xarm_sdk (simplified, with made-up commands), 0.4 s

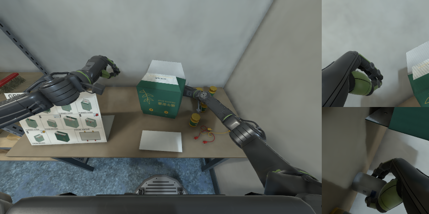R 739 -199 828, 88 -16 -45, 18 98 -2, 39, tips 15 18 124, 24 73 125, 6 71 125, -10 43 56, -22 42 51. L 522 199 1128, 66 -27 -70, -70 11 -70, 0, tips 15 -41 124, 24 -50 125, 7 -49 125, -10 -41 60, -21 -40 55. Base. Head 0 50. Camera 100 1 1391, 64 0 -77, 0 -100 0
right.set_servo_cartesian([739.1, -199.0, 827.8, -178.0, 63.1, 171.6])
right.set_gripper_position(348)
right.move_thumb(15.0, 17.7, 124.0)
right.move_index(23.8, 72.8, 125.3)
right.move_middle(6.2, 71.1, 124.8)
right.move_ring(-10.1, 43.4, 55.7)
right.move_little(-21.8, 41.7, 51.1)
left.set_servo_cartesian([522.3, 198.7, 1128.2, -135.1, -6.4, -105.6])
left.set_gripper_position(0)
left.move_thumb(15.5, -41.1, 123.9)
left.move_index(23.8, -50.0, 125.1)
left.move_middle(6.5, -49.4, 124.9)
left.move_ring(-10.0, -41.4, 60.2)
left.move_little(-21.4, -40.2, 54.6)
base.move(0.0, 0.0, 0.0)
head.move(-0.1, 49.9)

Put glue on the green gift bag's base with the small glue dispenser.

right.set_servo_cartesian([739.6, -198.2, 829.1, -177.7, 62.9, 171.9])
right.set_gripper_position(217)
right.move_thumb(15.5, 26.8, 123.0)
right.move_index(23.0, 67.1, 124.5)
right.move_middle(5.9, 68.1, 123.9)
right.move_ring(-10.4, 42.8, 55.8)
right.move_little(-21.4, 41.5, 51.4)
left.set_servo_cartesian([523.1, 198.5, 1127.7, -135.1, -6.5, -105.6])
left.move_thumb(15.5, -44.7, 122.8)
left.move_index(23.1, -47.7, 124.3)
left.move_middle(6.4, -48.1, 124.3)
left.move_ring(-10.1, -41.3, 60.2)
left.move_little(-21.0, -40.3, 54.2)
base.move(0.1, 0.1, 0.0)
head.move(0.0, 49.9)
